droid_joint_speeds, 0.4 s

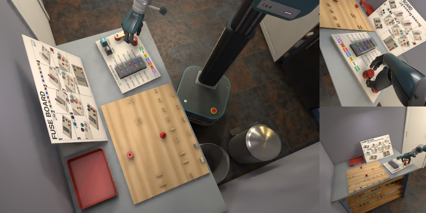R joints -66 29 45 117 59 -37 -6, 183 -485 62, -1 0 -100, 96 -29 -1, 38, tips 15 20 124, 23 73 125, 6 73 125, -10 40 65, -22 39 60. Torso joints 872. Base. Camera 796 -244 1045, -32 -2 -95, -31 95 8

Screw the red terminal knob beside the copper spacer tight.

[0.33, 0.09, 0.19, -0.45, 1.24, -0.85, -2.20, 0.61, 0.000, 0.000, 0.000, 0.000, 0.000, 0.000, 0.000, 0.000, 0.000, 0.000, 0.000, 0.000, 0.000, 0.000, 0.000, -0.004, 0.000, 0.000, 0.000]
